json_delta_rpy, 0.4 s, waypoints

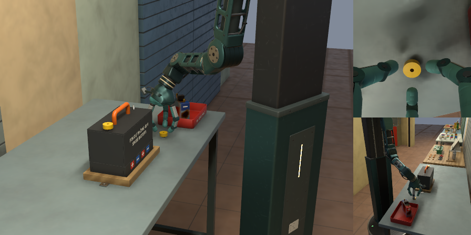R 399 18 819, 0 0 -100, -33 -94 0, 46, tips 0 -32 152, 27 16 153, -27 16 152. Base. Camera -842 1039 1450, 71 -62 -35, -66 -75 0

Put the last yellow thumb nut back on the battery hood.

{"arm": {"position": {"x": -0.6, "y": -0.6, "z": -22.5}, "rotation": {"roll": 0.0, "pitch": -0.1, "yaw": 0.1}, "thumb": {"thumb_x": 0.0, "thumb_y": -0.1, "thumb_z": 0.0}, "index": {"index_x": 0.2, "index_y": -0.5, "index_z": 0.0}, "middle": {"middle_x": 0.1, "middle_y": 0.3, "middle_z": -0.1}}, "base": {"forward": -0.1, "left": 0.0, "turn_left": 0.0}}
